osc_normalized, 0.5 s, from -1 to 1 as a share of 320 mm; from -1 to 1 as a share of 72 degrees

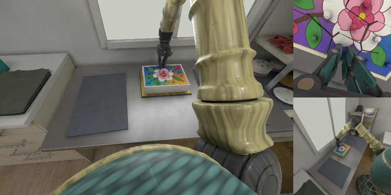R 723 -548 881, 0 0 -100, 34 94 0, 12. Base. Head -32 50. Camera 116 -41 1430, 55 -34 -77, -52 -85 0

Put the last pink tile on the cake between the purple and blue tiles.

[-0.002, 0.000, -0.003, 0.000, 0.000, 0.000, 0.56, 0.000, 0.000, 0.000, 0.000, 0.000]
